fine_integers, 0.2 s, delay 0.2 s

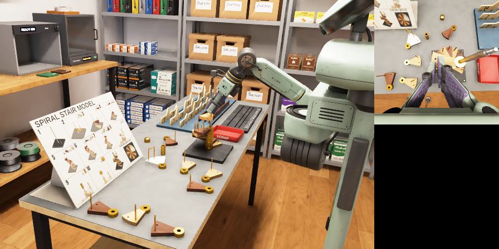R 629 -250 222, 50 5 -87, 9 -100 0, 3. Base. Camera 130 910 604, 44 -83 -34, -88 -48 4
62889,-25039,22233,-30063,-1289,-8054,317,0,0,0

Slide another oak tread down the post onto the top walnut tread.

62907,-25033,21521,-30105,-1319,-8152,4,-1,4,1
